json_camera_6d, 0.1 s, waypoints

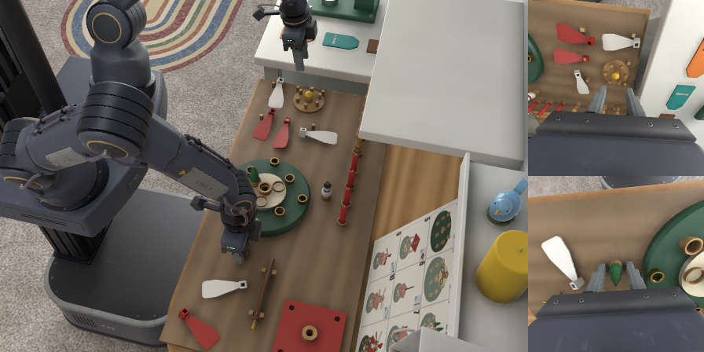R -49 162 1217, 3 59 81, 25 -78 57, 38. L 95 -292 1385, 16 61 78, 26 -79 56, 36. Base. Camera 1106, -3 -59 -81
{"right": {"position": [-0.049, 0.162, 1.217], "rotation": [-0.967, -0.190, 0.169, 0.253, -0.784, 0.566], "gripper": 0.038}, "left": {"position": [0.095, -0.292, 1.385], "rotation": [-0.952, -0.108, 0.286, 0.259, -0.785, 0.563], "gripper": 0.036}, "base": [0.000, 0.000, 0.000]}

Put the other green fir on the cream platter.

{"right": {"position": [-0.049, 0.162, 1.216], "rotation": [-0.967, -0.190, 0.170, 0.253, -0.785, 0.566], "gripper": 0.018}, "left": {"position": [0.095, -0.292, 1.385], "rotation": [-0.952, -0.109, 0.286, 0.259, -0.785, 0.563], "gripper": 0.036}, "base": [0.000, -0.001, -0.001]}
